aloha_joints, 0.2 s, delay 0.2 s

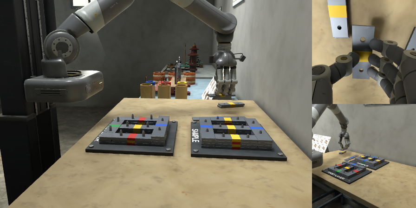R joints -26 46 -4 74 -16 70 77, 669 275 98, 0 0 -100, 28 -96 0, 15, tips 0 -21 176, 30 18 178, 0 18 178, -30 18 178. Torso joints 771. Base. Camera 531 -979 334, -12 96 -24, 99 13 -1
[-0.460, 0.803, -0.062, 1.292, -0.283, 1.226, 1.340, 0.10, 0.000, -0.021, 0.176, 0.030, 0.018, 0.178, 0.000, 0.018, 0.178, -0.030, 0.018, 0.178, 0.771, 0.000, 0.000, 0.000]

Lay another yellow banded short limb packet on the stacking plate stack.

[-0.396, 0.574, -0.094, 1.703, -0.205, 1.016, 1.381, 0.00, 0.000, 0.002, 0.166, 0.030, 0.006, 0.173, 0.000, 0.006, 0.173, -0.030, 0.006, 0.174, 0.771, 0.000, 0.000, 0.000]
